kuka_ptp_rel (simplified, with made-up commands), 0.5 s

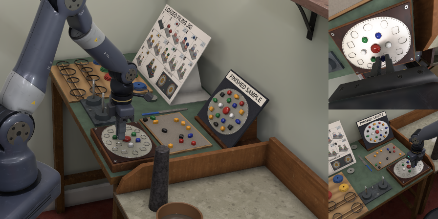R joints 23 34 102 1 43 20, 420 -154 73, 0 1 -100, -69 -72 -1, 14. Torso joints 505. Camera -943 -818 972, 83 32 -47, 39 -92 7

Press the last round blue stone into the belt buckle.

PTP_REL {A1 0.22, A2 -0.06, A3 1.07, A4 0.01, A5 -1.01, A6 -0.23}
GRIP(0.2)
